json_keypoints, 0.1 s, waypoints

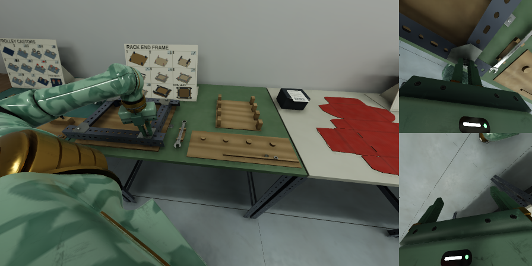R 341 -458 207, 0 -1 -100, 0 100 -1, 110. L 311 450 76, 1 0 -100, 81 -59 1, 12. Base. Head 42 46. Camera 179 54 448, 51 47 -72, 67 -74 0
{"right": {"points": [341.1, -456.8, 327.1, 341.4, -522.6, 207.5, 341.1, -392.6, 206.6]}, "left": {"points": [309.8, 450.9, 195.6, 323.8, 440.9, 75.7, 297.7, 459.9, 75.5]}, "base": [0.0, 0.0, 0.000], "head": [0.739, 0.800]}

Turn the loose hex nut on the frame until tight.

{"right": {"points": [341.4, -456.5, 326.9, 341.5, -521.7, 207.0, 341.2, -391.7, 206.8]}, "left": {"points": [310.8, 451.8, 194.3, 318.6, 439.4, 74.3, 305.1, 465.4, 74.3]}, "base": [-0.1, 0.1, 0.000], "head": [0.737, 0.799]}
